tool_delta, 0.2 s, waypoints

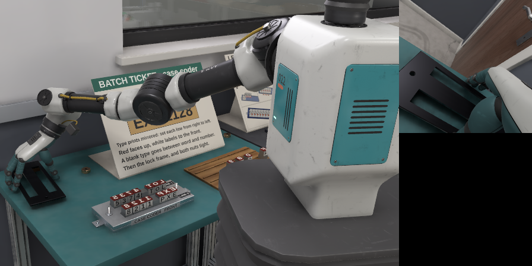R -424 618 1093, 0 100 0, -82 -1 -57, 96, tips 15 -12 123, 21 103 125, 4 106 125, -13 107 122, -28 105 102. Base. Camera 637, 2 38 92, 100 -5 0

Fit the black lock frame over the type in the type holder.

R500500500t500500500i500503499m500500500r500500500l500500500 B500500500
